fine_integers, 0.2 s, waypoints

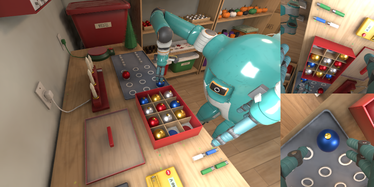R 368 -193 79, 1 0 -100, 57 82 0, 67, tips 0 -43 145, 12 41 147, -12 41 146. L 370 252 221, 9 -24 -97, 95 33 1, 126, tips 0 75 145, 12 -74 147, -12 -74 147. Base. Camera 655 364 534, -20 -70 -69, -95 30 -4
36762,-19313,7851,9311,29948,35,6723,0,-4301,14537,1152,4138,14700,-1151,4125,14634,36980,25165,22097,16924,23730,-2167,12610,0,7514,14544,1152,-7406,14654,-1152,-7406,14654,0,0,0

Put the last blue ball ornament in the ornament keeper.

36728,-19219,6251,9308,29954,33,6775,0,-4325,14537,1151,4174,14701,-1151,4160,14636,36984,25135,22094,16926,23735,-2169,12610,0,7514,14544,1152,-7406,14654,-1151,-7406,14654,1,6,0
